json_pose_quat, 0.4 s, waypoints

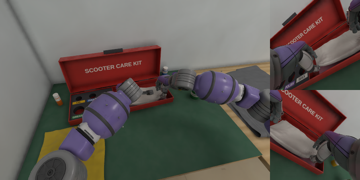R 693 -80 56, 15 0 -99, 99 -1 15, 30, tips 15 24 124, 21 69 125, 4 69 125, -12 69 122. L 696 108 56, 14 0 -99, -99 1 -14, 29, tips 15 -25 125, 21 -69 125, 4 -69 126, -12 -70 122. Base. Camera 239 211 550, 70 -23 -68, -31 -95 0
{"right": {"position": [0.693, -0.080, 0.056], "rotation": [0.051, 0.708, 0.702, 0.053], "gripper": 0.030, "thumb": [0.015, 0.024, 0.124], "index": [0.021, 0.069, 0.125], "middle": [0.004, 0.069, 0.125], "ring": [-0.012, 0.069, 0.122]}, "left": {"position": [0.696, 0.108, 0.056], "rotation": [0.051, -0.702, 0.709, -0.050], "gripper": 0.029, "thumb": [0.015, -0.025, 0.125], "index": [0.021, -0.069, 0.125], "middle": [0.004, -0.069, 0.126], "ring": [-0.012, -0.070, 0.122]}, "base": [0.000, 0.000, 0.000]}

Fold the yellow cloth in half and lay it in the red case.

{"right": {"position": [0.683, -0.080, 0.088], "rotation": [0.027, 0.710, 0.703, 0.028], "gripper": 0.048, "thumb": [0.015, 0.014, 0.124], "index": [0.021, 0.080, 0.125], "middle": [0.004, 0.080, 0.125], "ring": [-0.012, 0.081, 0.122]}, "left": {"position": [0.685, 0.109, 0.088], "rotation": [0.028, -0.703, 0.710, -0.029], "gripper": 0.048, "thumb": [0.015, -0.014, 0.125], "index": [0.021, -0.080, 0.125], "middle": [0.004, -0.080, 0.126], "ring": [-0.012, -0.080, 0.122]}}
